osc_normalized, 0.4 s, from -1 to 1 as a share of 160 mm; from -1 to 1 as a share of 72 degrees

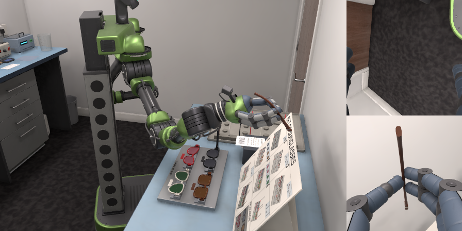R 397 -976 1302, 51 -82 25, -71 -57 -41, 0, tips 0 -9 145, 12 7 146, -12 7 147. L 234 192 670, 51 -16 -84, -82 20 -53, 126, tips 0 75 145, 12 -74 147, -12 -74 147. Base. Camera 51 -1649 1652, 12 89 -44, 99 -14 -2

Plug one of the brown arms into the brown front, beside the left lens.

[-0.337, 0.434, -0.399, -0.019, 0.176, 0.152, 1.00, 0.000, 0.000, 0.000, 0.000, 0.000, 0.000, 0.000, 0.000, 0.000, 0.000, 0.000, 0.002, 0.000, 0.000, 0.000, -1.00, 0.000, 0.000, 0.000, 0.000, 0.000, 0.000, 0.000, 0.000, 0.000, 0.000, 0.000, 0.000]
